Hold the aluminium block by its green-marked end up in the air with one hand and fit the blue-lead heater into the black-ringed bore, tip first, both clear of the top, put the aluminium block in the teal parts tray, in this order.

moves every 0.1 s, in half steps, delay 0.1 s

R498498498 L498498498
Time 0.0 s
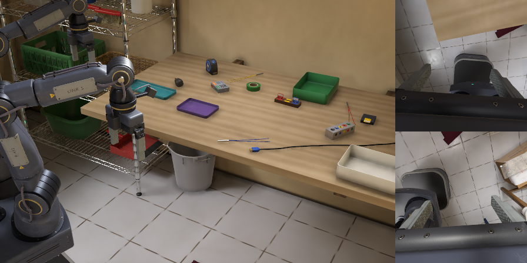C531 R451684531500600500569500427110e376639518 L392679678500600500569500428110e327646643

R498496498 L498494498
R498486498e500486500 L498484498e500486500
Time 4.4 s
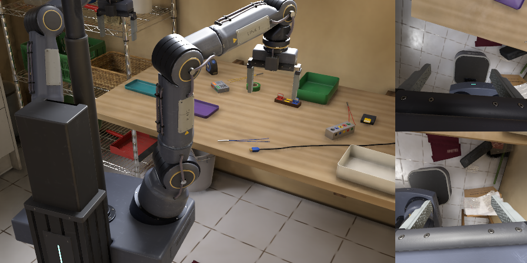C531 R553649548500600500595500467110e491605502 L432644651500600500595500467110e390611590

B509462525
B507468521
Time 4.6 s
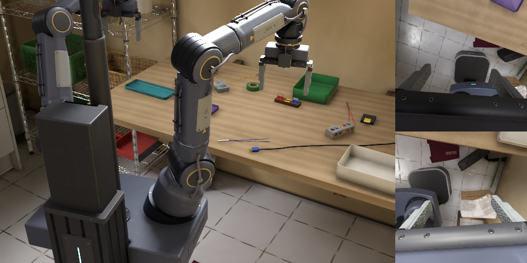C531 R561649553500600500596500472110e502605504 L436644650500600500596500472110e397611587

R496498499 B505476516
B503485510
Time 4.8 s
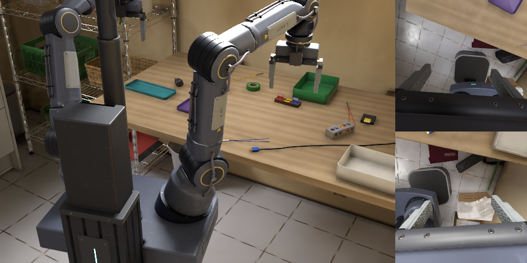C531 R568649556500600500597500475110e510605505 L440644649500600500597500475110e403611585

B501493504
hold
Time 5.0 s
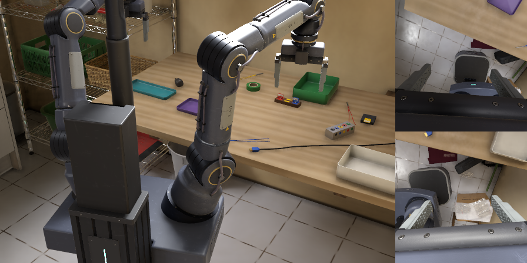C531 R571649558500600500597500476110e514605506 L441644649500600500597500477110e405611584

hold
hold
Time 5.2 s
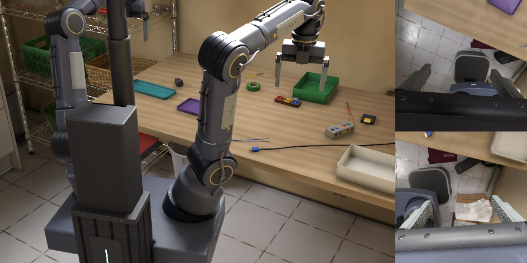C531 R571648558500600500597500477110e514605506 L441644649500600500597500477110e406611584

hold
R500502500500496500500 L504502498500502500500
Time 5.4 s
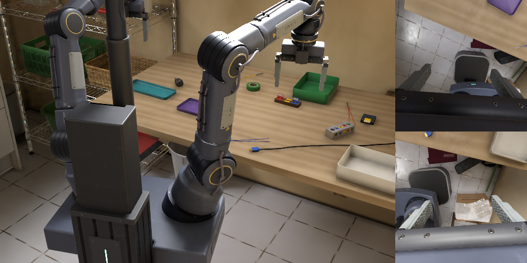C531 R571649558500600500597500477110e514605506 L441644649500600500597500477110e406611584

R502508502498492500500 L511508495500506500500
R509524509494478501500 L533524488500514500500
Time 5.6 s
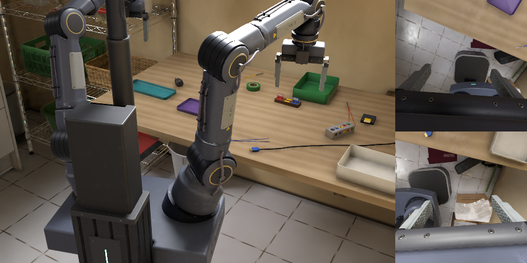C531 R571649558500600500597500478110e515605506 L441644649500600500597500476110e406611584

R518540516492464501465 L554540481498520500460
R531554520490452499500 L572556477498528500460
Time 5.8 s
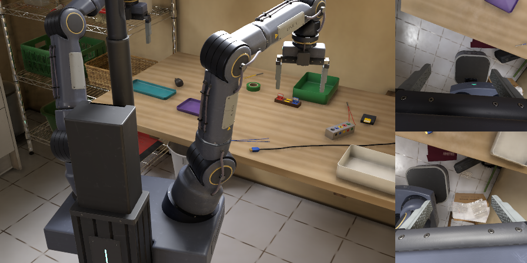C531 R572653560500600497599500489110e519605507 L446648647500600500595500469110e407611584

R541564525486442500500 L585566473498536500460
R548566530486438498500 L591570471498538502500
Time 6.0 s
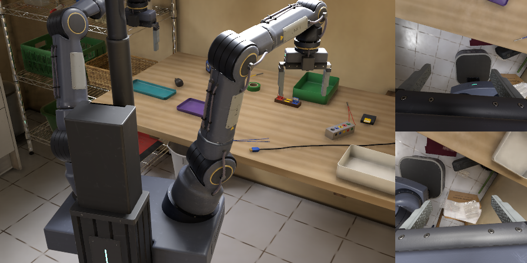C531 R575657561500600494600500503104e522605508 L453653645499600499592500461110e408611584

R554566534487438496500 L591570471498536502500
R561566539487436494500 L589570473498538500460
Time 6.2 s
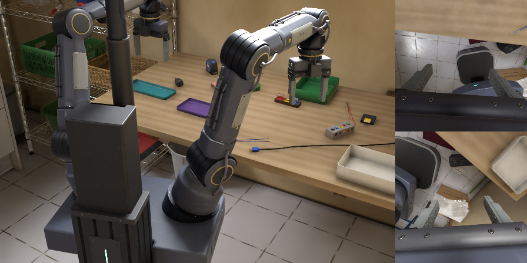C531 R581665565503599488596501527076e529606512 L463661642498600498586501448097e412612586

R568566544487436492500 L589572473496538500460
R571564554489438489500 L590572475496538500470
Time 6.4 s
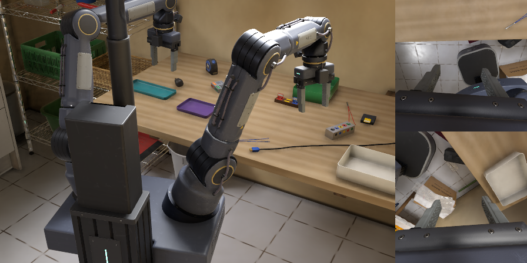C531 R589674571509598483584501554075e539608519 L475671639497600497575501434070e420614590

R574564561490436487500 L590572475498538500500
R577562569492436485500 L588570475500538502500
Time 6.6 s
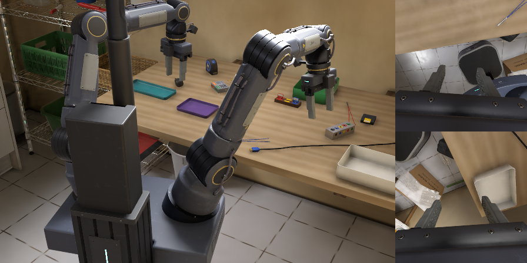C531 R595680575515597482573501568075e543610522 L483677637496600496567500426050e423616591

R576560575494436485500 L588570475500538502500
R575558586496436484500 L588570477498538500500
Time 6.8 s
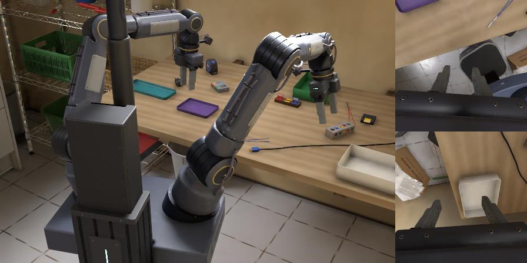C531 R606689585526595484549501587075e553615530 L496687634494600497553501415040e435621595

R574558596498436484500e563550551 L586572481498538500500
R569558604500436484500 L588572481498538502500
